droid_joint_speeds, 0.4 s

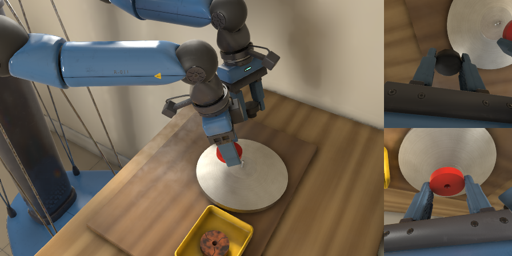R joints -29 19 72 0 -71 0, 558 48 94, 30 16 -94, -48 88 0, 53. L joints -6 6 92 0 -78 156, 550 169 108, 34 -3 -94, -47 -87 -14, 40. Torso joints 802. Base. Camera 726 -430 627, -35 64 -69, 88 48 0

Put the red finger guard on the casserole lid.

[0.00, 0.23, -0.34, 0.00, 0.11, 0.00, 0.56, 0.00, -0.01, 0.01, 0.00, 0.00, 0.00, 0.69, 0.000, 0.000, 0.000, 0.000]
